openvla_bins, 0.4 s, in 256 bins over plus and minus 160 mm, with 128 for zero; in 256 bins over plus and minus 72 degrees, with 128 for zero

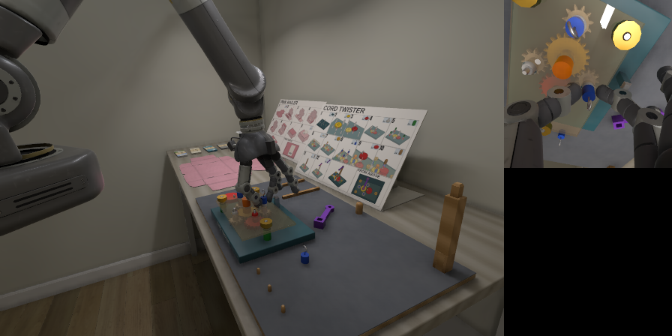R 28 76 675, 15 96 25, 74 -28 61, 17, tips 0 -20 174, 30 95 176, 0 21 177, -30 96 176. Base. Camera 374, -8 -95 -32

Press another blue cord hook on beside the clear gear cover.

128 125 127 129 127 129 34 128 128 129 128 128 128 128 129 128 128 128 128 128 128 128
